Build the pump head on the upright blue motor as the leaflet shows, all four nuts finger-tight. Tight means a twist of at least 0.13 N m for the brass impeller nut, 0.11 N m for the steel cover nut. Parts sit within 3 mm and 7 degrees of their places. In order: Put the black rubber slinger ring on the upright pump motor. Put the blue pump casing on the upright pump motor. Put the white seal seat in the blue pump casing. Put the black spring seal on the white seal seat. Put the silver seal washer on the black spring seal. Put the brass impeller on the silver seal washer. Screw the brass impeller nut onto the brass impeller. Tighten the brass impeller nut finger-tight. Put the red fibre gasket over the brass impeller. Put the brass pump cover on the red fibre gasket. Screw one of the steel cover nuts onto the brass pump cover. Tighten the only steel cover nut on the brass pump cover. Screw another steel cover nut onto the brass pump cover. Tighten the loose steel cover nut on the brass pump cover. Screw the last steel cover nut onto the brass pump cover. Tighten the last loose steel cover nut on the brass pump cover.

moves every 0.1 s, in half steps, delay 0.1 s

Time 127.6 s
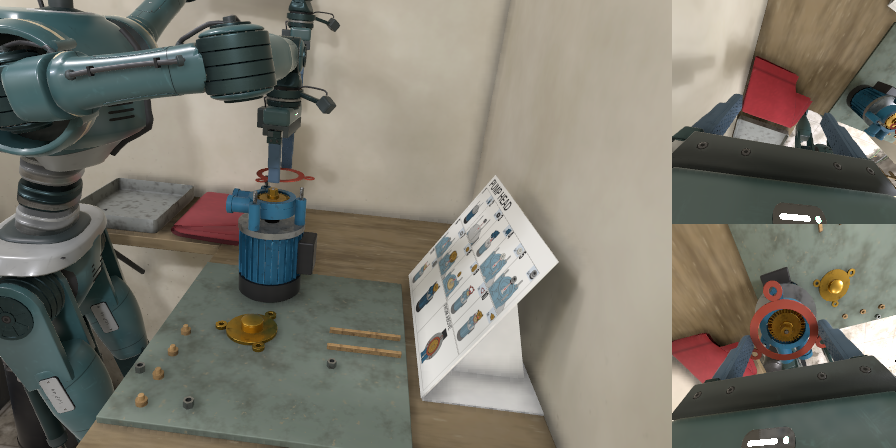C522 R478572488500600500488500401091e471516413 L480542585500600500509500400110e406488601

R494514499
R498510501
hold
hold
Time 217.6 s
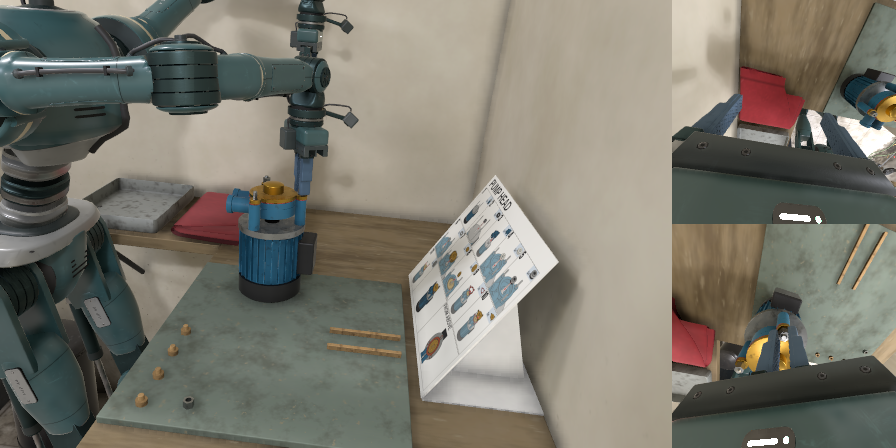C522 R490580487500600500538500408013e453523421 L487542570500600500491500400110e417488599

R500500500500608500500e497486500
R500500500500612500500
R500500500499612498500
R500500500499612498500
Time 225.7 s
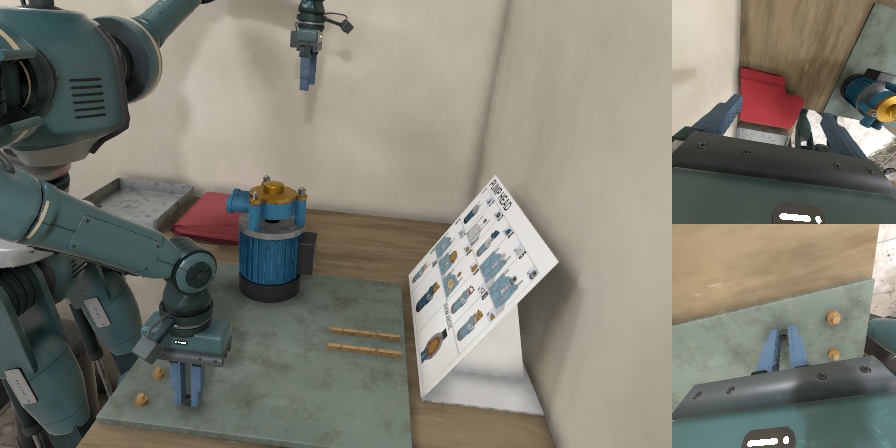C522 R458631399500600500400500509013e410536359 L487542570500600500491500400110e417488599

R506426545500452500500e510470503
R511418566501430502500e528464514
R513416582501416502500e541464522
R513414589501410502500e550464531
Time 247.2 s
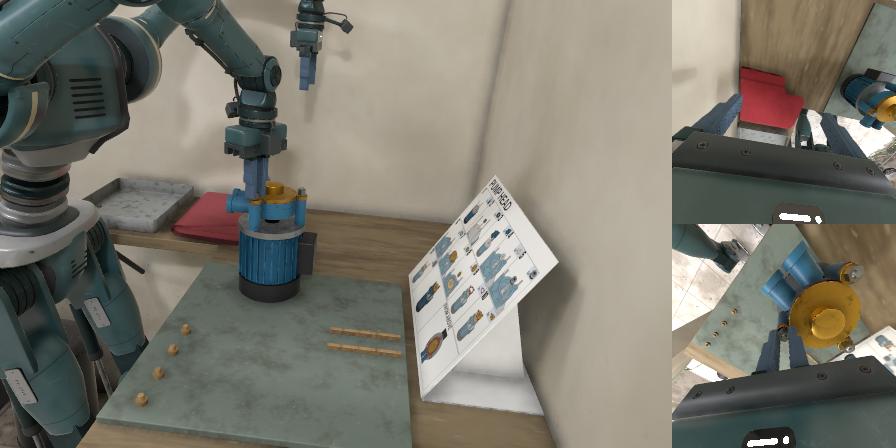C522 R469580476500600500567500574013e440489417 L486542570500600500491500400110e417488599

R503498498499540498500
R503498498499538498500
R503498498499538498500
R503498498499540498500e489482518
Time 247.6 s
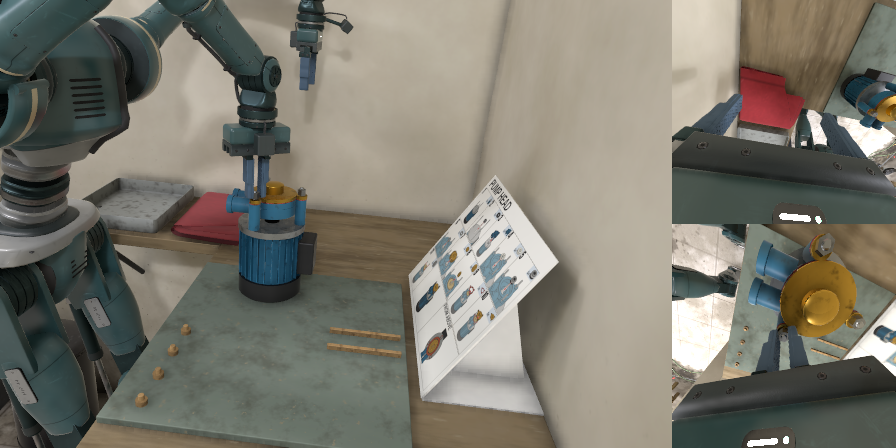C522 R469580476500600500589500547013e438486420 L486542570500600500491500400110e417488599

R503498498499558498500
R503498498499568498500
R503498498499546498500
R503498498499518498500
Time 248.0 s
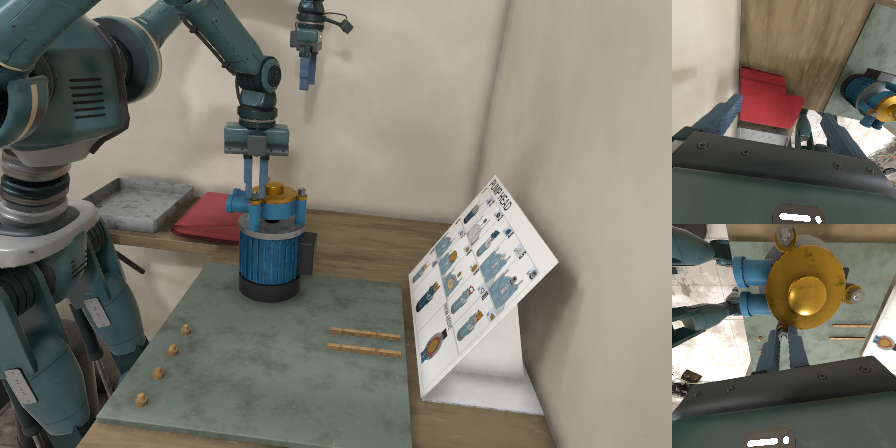C522 R469580476500600500600500509013e436483424 L486542570500600500491500400110e417488599

hold
hold
R500500500500500500500
hold
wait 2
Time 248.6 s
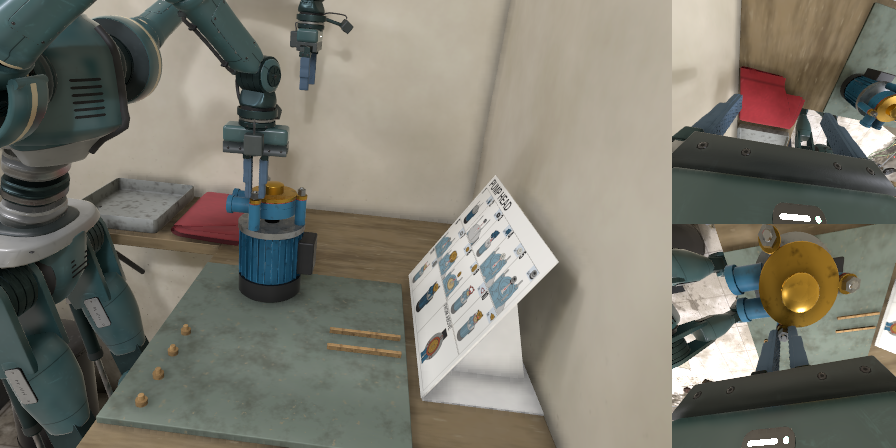C522 R469580476500600501600500500013e435482425 L487542570500600500491500400110e417488599

R500500500500498500510
hold
hold
R500500500
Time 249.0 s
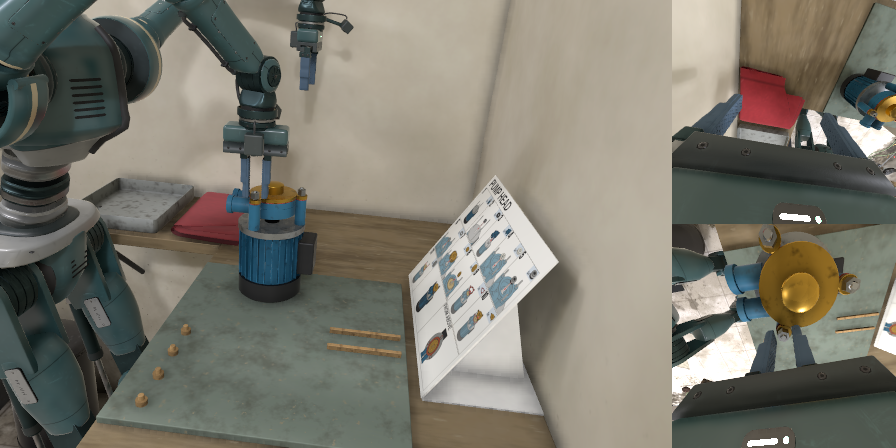C522 R469580476500600501600500501023e435482425 L487542570500600500491500400110e417488599

R500500500500494500500
R502500499497458500500
R502498499497416500500
R502498499500392500500
R500500500501386502500
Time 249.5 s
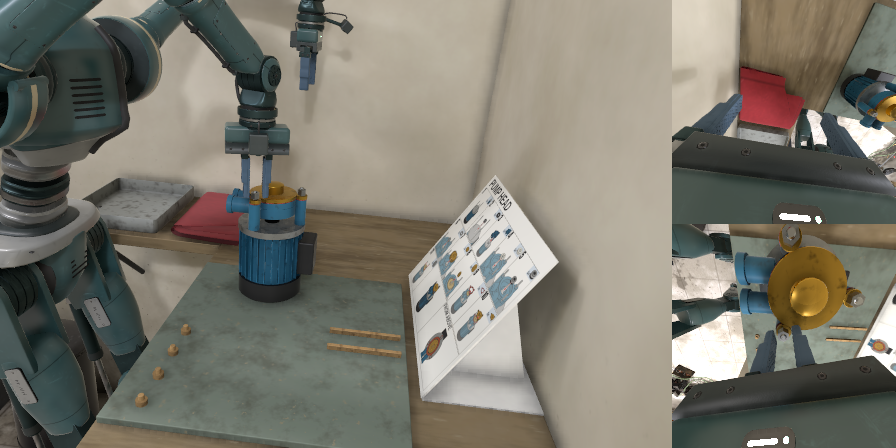C522 R469580476500600499595500530023e437484422 L487542570500600500491500400110e417488599

R500502500501386502500
R500502500500388500500
R500500500500386500500
R498500501500386500500
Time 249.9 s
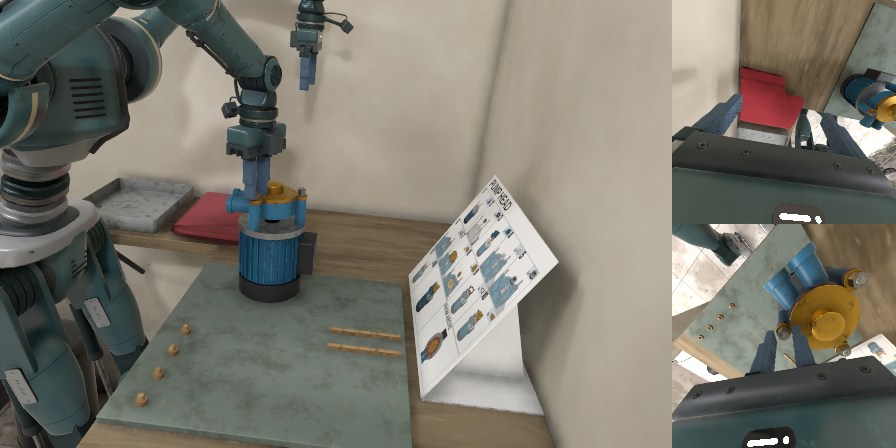C522 R470580476500600500543500590023e441491415 L487542570500600500491500400110e417488599

R500500500500388500500e510526483
R500502500498388501500
R500500500500388503500
R500500500501386502500
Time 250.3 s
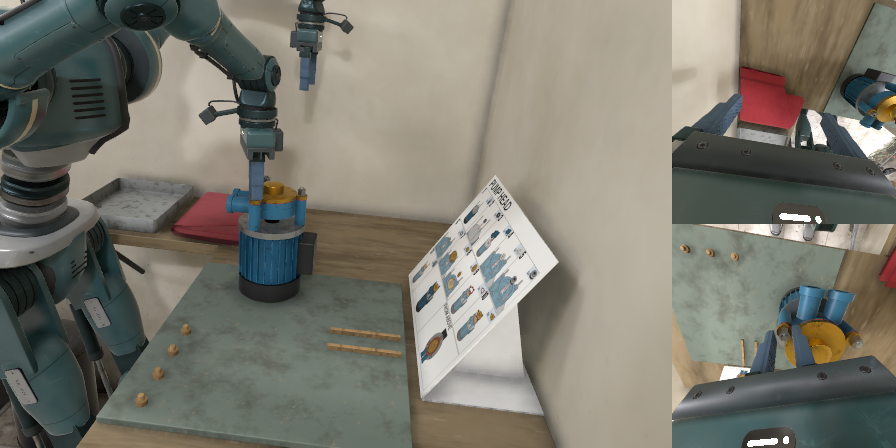C522 R469580476501600500463500593023e443497411 L487542570500600500491500400110e417488599

R500500500501386502500e508522487
R498500501500388500500
R498500501500388500500
R498502501501386502500
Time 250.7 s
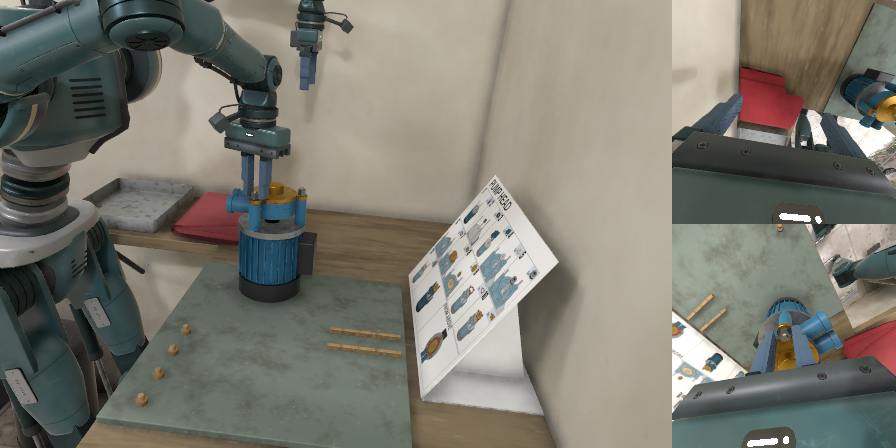C522 R470580476500600500407500537023e445502409 L487541570500600500491500400110e417488599

R500502500501386502500
R500500500500386500500e504518492
R500500500500388500500
R500500500501388502500
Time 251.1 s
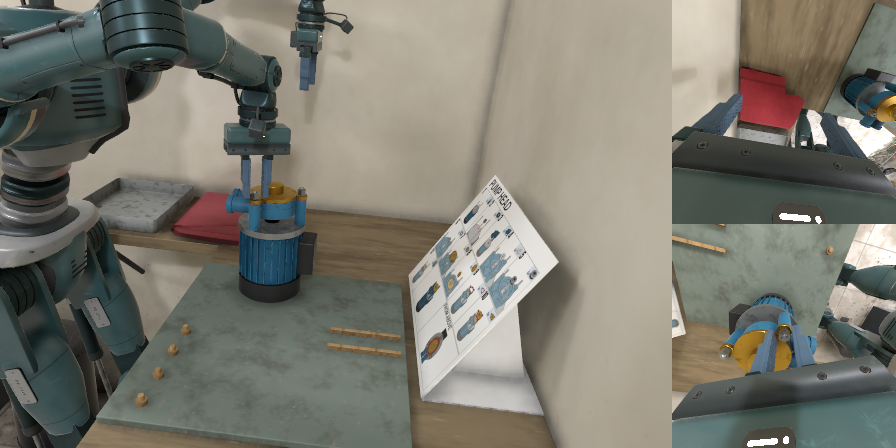C522 R469580476500600500410500456023e446508406 L487542570500600500491500400110e417488599

R500500500501386502500e504516499
R500500500500386500500
R500500500500386500500
R500500500500388500500
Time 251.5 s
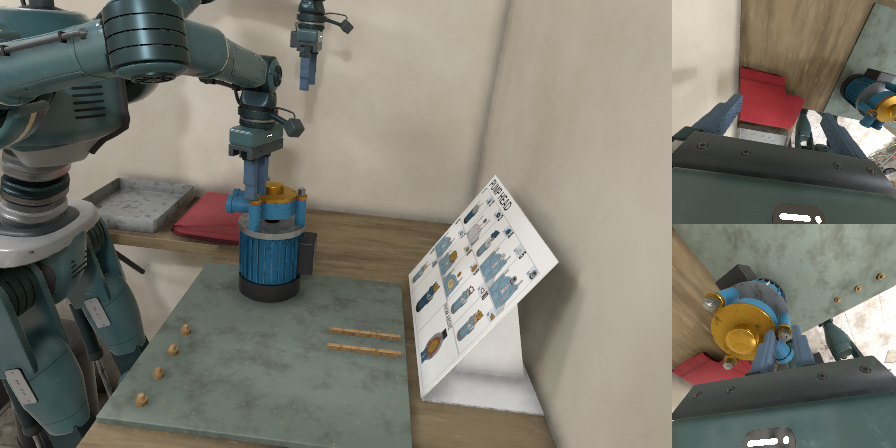C522 R469580476500600500470500404023e447511405 L487542570500600500491500400110e417488599

R500500500500396500500
R500500500500410500486e503510500
R500500500498444501500
R500500500498478501500
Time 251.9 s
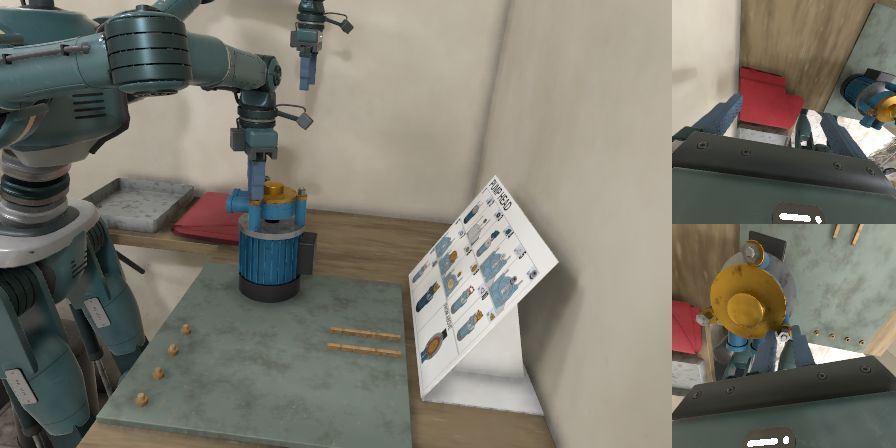C522 R469580476500600500543500410018e448515405 L487542570500600500491500400110e417488599

hold
R500500500500506500500
R500500500500542500494
R500500500500584500500
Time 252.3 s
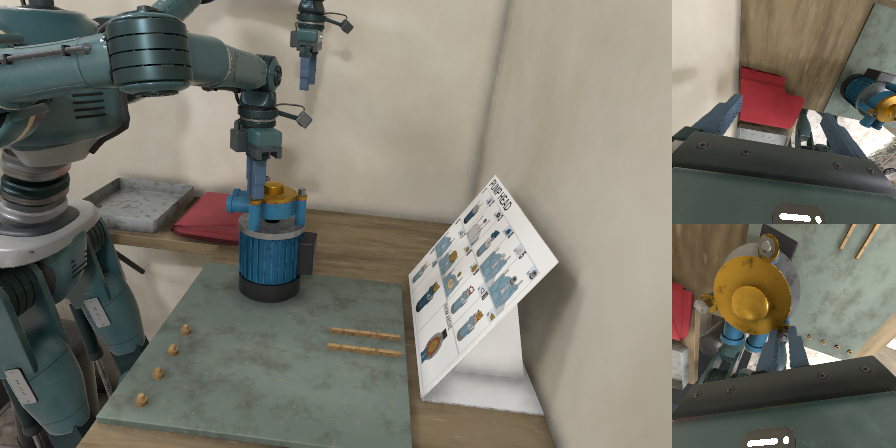C522 R469580476500600500550500414014e448515405 L487542570500600500491500400110e417488599

R500500500500608500500e496480505
R500500500499614498500
R500500500499614498500
R500500500499612498500
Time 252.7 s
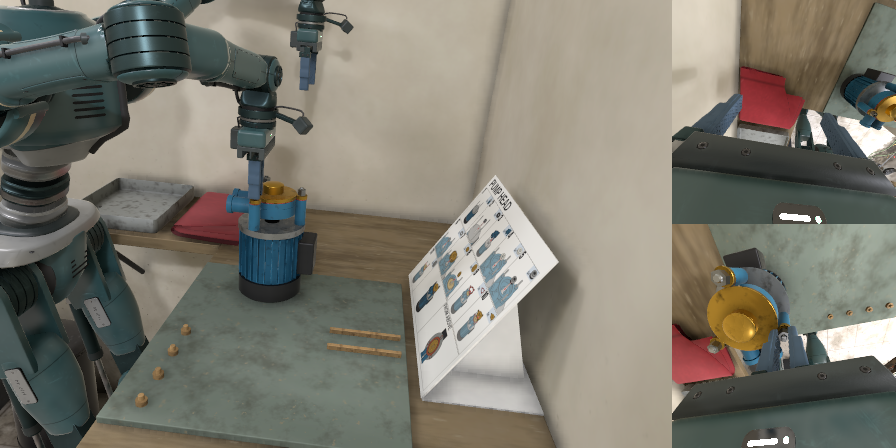C522 R469580476499600500483500401013e447512406 L486542570500600500491500400110e417488599

R500500500499612498500
R500500500499612498500e495476506
R500500500499614498500
R500500500499614498500
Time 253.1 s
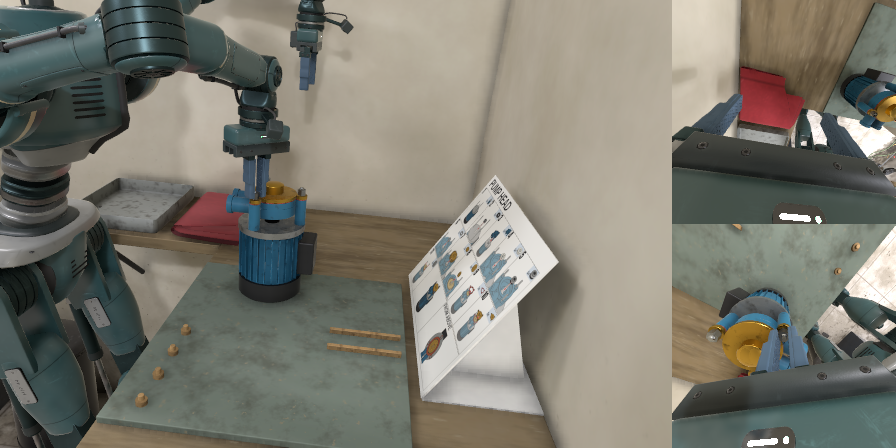C522 R469580476499600501417500444013e447508406 L487542570500600500491500400110e417488599

R500500500499614498500
R500500500499614498500e493474510
R502500499499614498500
R502500499499614498500
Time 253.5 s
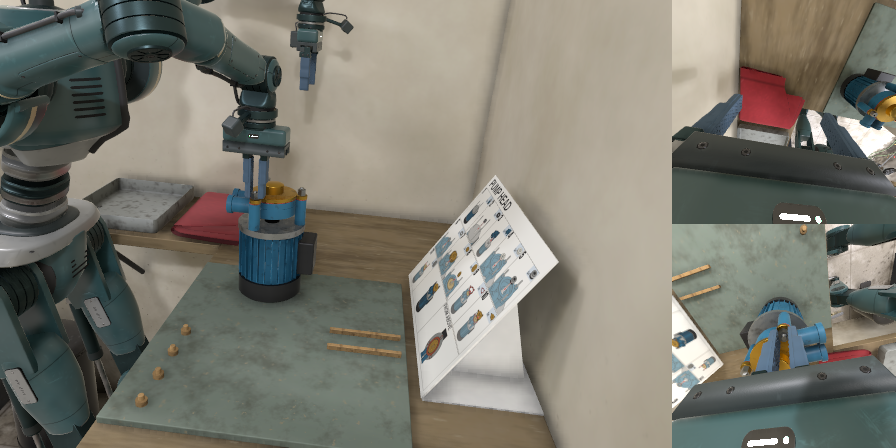C522 R469580476500600501403500523013e446504408 L487542570500600500491500400110e417488599

R502500499499614498500e491472514
R502500499499612498500
R502500499499614498500
R502500499499614498500
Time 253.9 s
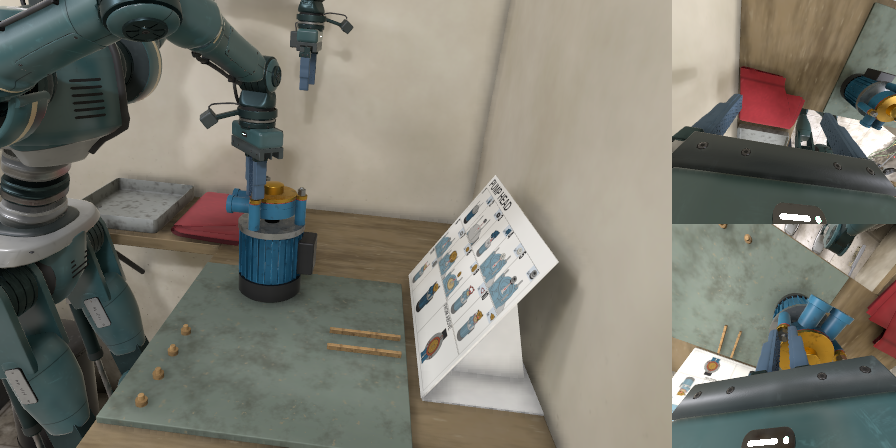C522 R469580476500600501451499587013e444499410 L486542570500600500491500400110e417488599

R502500499497614500500e488466524
R502500499497612500500
R502500499499614498500
R503500498499614498500
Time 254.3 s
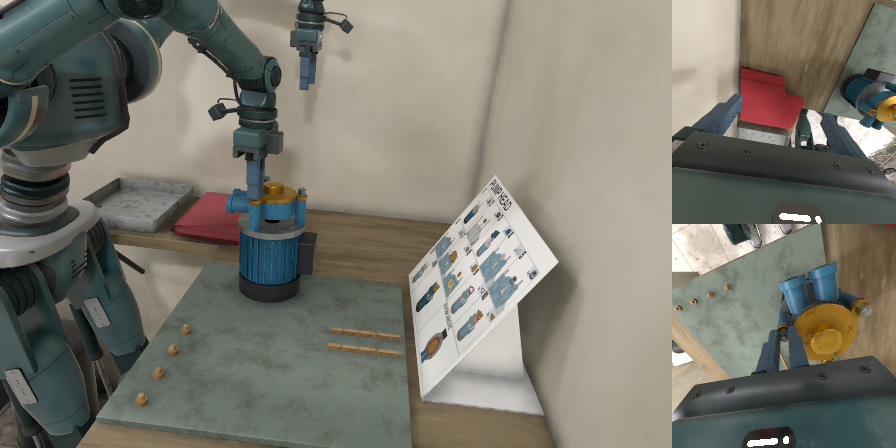C522 R469580476500600500530500595013e441493414 L486542570500600500491500400110e417488599

R503498498499614498500
R503498498499612498500
R503498498499604498500
R503498498499590498500e482472533
